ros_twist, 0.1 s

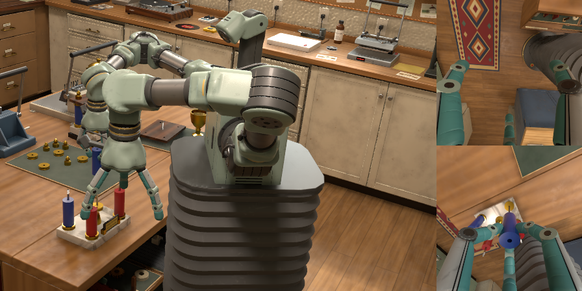R 417 -248 228, 0 0 -100, -100 -2 0, 26, tips 0 -21 146, 18 11 146, -18 11 146. L 327 364 415, 0 0 -100, 0 -100 0, 142, tips 0 82 147, 71 -41 147, -71 -41 147. Base. Camera 314 1382 1019, -15 -90 -41, -99 12 9

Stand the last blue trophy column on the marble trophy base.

right_twist: {linear: {x: 0.000, y: 0.000, z: 0.000}, angular: {x: 0.00, y: 0.00, z: 0.00}}
right_gripper: {position: 0.011}
right_thumb: {thumb_x: 0.000, thumb_y: 0.000, thumb_z: 0.000}
right_index: {index_x: 0.000, index_y: 0.000, index_z: 0.000}
right_middle: {middle_x: 0.000, middle_y: 0.000, middle_z: 0.000}
left_twist: {linear: {x: 0.000, y: 0.000, z: 0.000}, angular: {x: 0.00, y: 0.00, z: 0.00}}
left_gripper: {position: 0.142}
left_thumb: {thumb_x: 0.000, thumb_y: 0.000, thumb_z: 0.000}
left_index: {index_x: 0.000, index_y: 0.000, index_z: 0.000}
left_middle: {middle_x: 0.000, middle_y: 0.000, middle_z: 0.000}
cmd_vel: {linear: {x: 0.000, y: 0.000}, angular: {z: 0.00}}
